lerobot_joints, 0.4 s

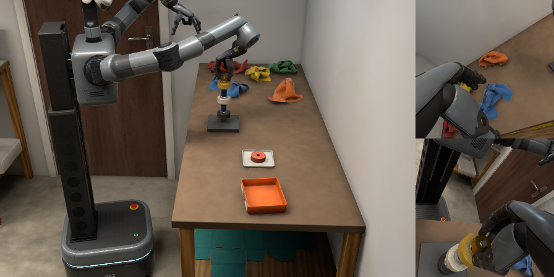R joints 98 55 -77 66 141 -102 -91, 584 -166 234, 1 1 -100, -65 76 0, 28, tips 18 25 123, 26 70 125, 6 69 124, -14 43 57. L joints 91 79 -45 112 -92 97 -125, 461 130 351, 0 0 -100, -100 0 0, 96, tips 17 13 122, 29 -106 123, 6 -107 125, -13 -40 67. Torso joints 611. Camera 188 -1934 934, 16 86 -48, 98 -18 0
{"right_j1.pos": 97.7, "right_j2.pos": 55.2, "right_j3.pos": -76.8, "right_j4.pos": 66.2, "right_j5.pos": 141.2, "right_j6.pos": -102.3, "right_j7.pos": -91.0, "right_grip.pos": 29, "right_thumb_x.pos": 17.8, "right_thumb_y.pos": 25.3, "right_thumb_z.pos": 123.2, "right_index_x.pos": 25.6, "right_index_y.pos": 70.3, "right_index_z.pos": 124.8, "right_middle_x.pos": 5.6, "right_middle_y.pos": 69.5, "right_middle_z.pos": 124.2, "right_ring_x.pos": -13.6, "right_ring_y.pos": 43.1, "right_ring_z.pos": 56.6, "left_j1.pos": 91.4, "left_j2.pos": 78.5, "left_j3.pos": -45.1, "left_j4.pos": 111.9, "left_j5.pos": -91.5, "left_j6.pos": 97.3, "left_j7.pos": -125.2, "left_grip.pos": 100, "left_thumb_x.pos": 16.8, "left_thumb_y.pos": 12.9, "left_thumb_z.pos": 121.9, "left_index_x.pos": 29.1, "left_index_y.pos": -106.0, "left_index_z.pos": 123.5, "left_middle_x.pos": 5.6, "left_middle_y.pos": -106.9, "left_middle_z.pos": 124.6, "left_ring_x.pos": -13.1, "left_ring_y.pos": -40.0, "left_ring_z.pos": 66.6, "t1.pos": 611.0}

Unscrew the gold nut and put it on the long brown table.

{"right_j1.pos": 101.9, "right_j2.pos": 73.9, "right_j3.pos": -85.4, "right_j4.pos": 91.9, "right_j5.pos": 138.6, "right_j6.pos": -68.4, "right_j7.pos": -50.5, "right_grip.pos": 45, "right_thumb_x.pos": 17.7, "right_thumb_y.pos": 16.4, "right_thumb_z.pos": 123.3, "right_index_x.pos": 26.2, "right_index_y.pos": 75.8, "right_index_z.pos": 124.8, "right_middle_x.pos": 5.6, "right_middle_y.pos": 75.6, "right_middle_z.pos": 124.2, "right_ring_x.pos": -13.6, "right_ring_y.pos": 41.1, "right_ring_z.pos": 62.6, "left_j1.pos": 91.2, "left_j2.pos": 78.8, "left_j3.pos": -45.0, "left_j4.pos": 112.1, "left_j5.pos": -91.5, "left_j6.pos": 97.1, "left_j7.pos": -125.3, "left_grip.pos": 100, "left_thumb_x.pos": 16.8, "left_thumb_y.pos": 12.6, "left_thumb_z.pos": 122.0, "left_index_x.pos": 29.1, "left_index_y.pos": -106.0, "left_index_z.pos": 123.5, "left_middle_x.pos": 5.6, "left_middle_y.pos": -106.9, "left_middle_z.pos": 124.6, "left_ring_x.pos": -12.9, "left_ring_y.pos": -40.1, "left_ring_z.pos": 67.2, "t1.pos": 611.5}
